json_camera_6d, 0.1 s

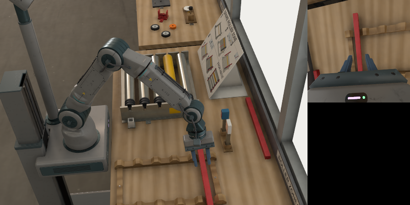R 187 229 1609, 19 88 44, -98 17 8, 40. Base. Camera 1367, -7 -75 -66
{"arm": {"position": [0.187, 0.229, 1.609], "rotation": [0.001, 0.446, -0.895, -0.982, 0.172, 0.084], "gripper": 0.040}, "base": [0.000, 0.000, 0.000]}

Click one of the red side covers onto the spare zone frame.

{"arm": {"position": [0.188, 0.234, 1.611], "rotation": [0.003, 0.445, -0.895, -0.981, 0.173, 0.083], "gripper": 0.040}, "base": [0.000, 0.000, 0.000]}
